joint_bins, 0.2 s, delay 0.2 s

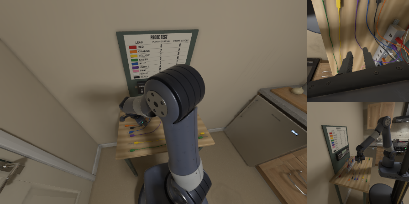R joints -34 27 101 -23 57 -68, 412 152 1031, 15 -30 -94, 90 43 0, 28. Torso joints 581. Base. Head -8 45. Camera 21 143 1609, 70 -10 -71, -14 -99 0

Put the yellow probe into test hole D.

136 135 148 187 86 104 64 128 128 128 128 128 128
